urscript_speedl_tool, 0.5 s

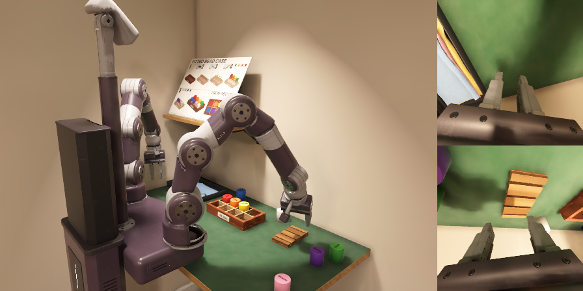R 273 519 1022, 21 85 48, -91 -1 42, 60. L -297 511 1451, 4 100 0, -99 4 -16, 27. Base. Camera 613, 0 24 97, 100 0 0

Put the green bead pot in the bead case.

speedl(in_tool([0.070, -0.193, -0.030, 0.13, -0.01, 0.22]), a=5) # right
rq_move(84) # right
speedl(in_tool([0.001, 0.000, 0.000, 0.00, 0.00, 0.00]), a=5) # left
rq_move(181) # left
set_base([0.000, 0.000, 0.000])
